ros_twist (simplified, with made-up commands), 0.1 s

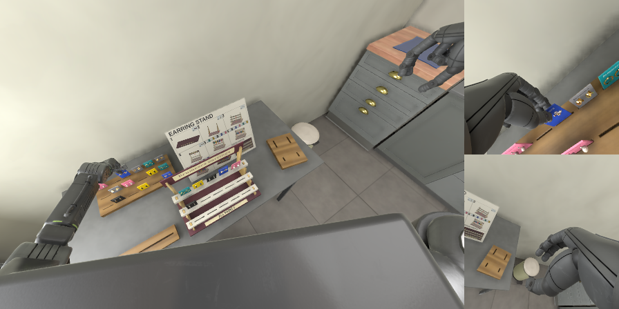R 360 -400 1371, 0 0 -100, 100 0 0, 36, tips 13 15 104, 20 63 105, 5 63 105, -9 34 56, -18 32 50. L 520 448 870, 0 1 -100, -92 -39 -1, 0, tips 13 -33 105, 20 -43 105, 6 -44 105, -8 -34 51, -17 -33 46. Base. Camera 120 -10 1575, 51 -7 -86, -14 -99 0

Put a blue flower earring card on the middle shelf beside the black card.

right_twist: {linear: {x: 0.000, y: 0.000, z: 0.000}, angular: {x: 0.00, y: 0.00, z: 0.00}}
right_gripper: {position: 0.036}
right_thumb: {thumb_x: 0.000, thumb_y: 0.000, thumb_z: 0.000}
right_index: {index_x: 0.000, index_y: 0.000, index_z: 0.000}
right_middle: {middle_x: 0.000, middle_y: 0.000, middle_z: 0.000}
right_ring: {ring_x: 0.000, ring_y: 0.000, ring_z: 0.000}
right_little: {little_x: 0.000, little_y: 0.000, little_z: 0.000}
left_twist: {linear: {x: -0.129, y: -0.095, z: 0.170}, angular: {x: 0.35, y: -0.06, z: 0.10}}
left_gripper: {position: 0.000}
left_thumb: {thumb_x: 0.000, thumb_y: 0.000, thumb_z: 0.000}
left_index: {index_x: 0.000, index_y: 0.000, index_z: 0.000}
left_middle: {middle_x: 0.000, middle_y: 0.000, middle_z: 0.000}
left_ring: {ring_x: 0.000, ring_y: 0.000, ring_z: 0.000}
left_little: {little_x: 0.000, little_y: 0.000, little_z: 0.000}
cmd_vel: {linear: {x: 0.000, y: 0.000}, angular: {z: 0.00}}
